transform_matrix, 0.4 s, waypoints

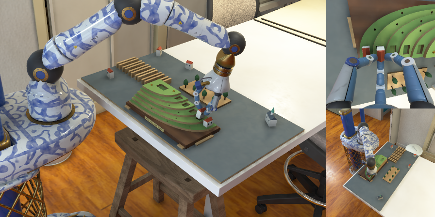R 456 -335 75, -15 19 -97, 52 85 8, 11, tips 0 -17 146, 16 9 146, -5 2 146. Base. Camera -448 -1133 864, 55 62 -55, 76 -65 4
matrix: -0.843 0.516 -0.150 0.456 0.489 0.852 0.185 -0.335 0.223 0.083 -0.971 0.075; gripper: 0.011; thumb: 0.000 -0.017 0.146; index: 0.016 0.009 0.146; middle: -0.005 0.002 0.146
base: 0.000 0.000 0.000

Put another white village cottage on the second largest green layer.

matrix: -0.840 0.523 -0.144 0.457 0.498 0.849 0.179 -0.337 0.216 0.079 -0.973 0.071; gripper: 0.000; thumb: 0.000 -0.013 0.144; index: 0.011 0.005 0.144; middle: -0.002 0.001 0.144
